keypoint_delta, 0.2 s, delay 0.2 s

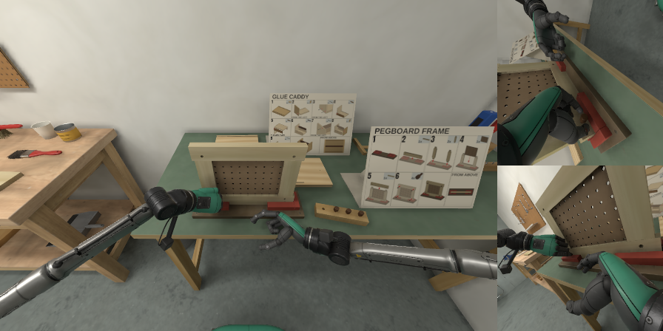R 31 505 265, -91 39 -16, -23 -15 96, 67, tips 15 6 124, 24 88 126, 7 88 126, -10 40 66, -21 39 60. L -132 501 375, -14 71 69, -98 -17 -2, 13, tips 15 -27 124, 15 -67 126, 7 -43 72, -10 -41 64, -21 -39 58. Base. Head 0 39. Camera 557, 0 66 75, 100 0 0

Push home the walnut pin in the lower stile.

R500500500499499504501501496t500499500i500500500m500501500r500500500l500500500 L500500492496500500504501500t500500500i500500500m500500503r500500501l500500501 B500500500 E500500
